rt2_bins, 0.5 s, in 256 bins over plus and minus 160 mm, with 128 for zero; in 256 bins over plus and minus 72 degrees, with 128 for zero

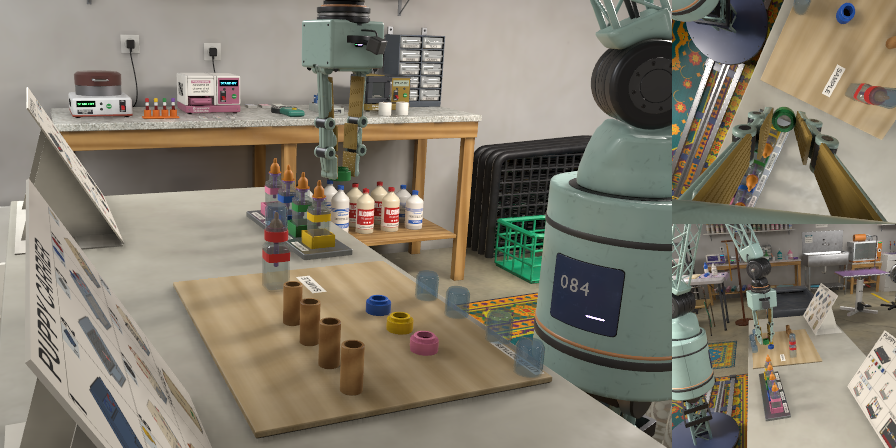R 376 -358 187, 1 3 -100, 100 -2 1, 36. Base. Camera 1223 564 418, -65 -71 -26, -74 67 3

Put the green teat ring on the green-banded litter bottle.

0 92 47 129 128 128 150 206 128 128 128
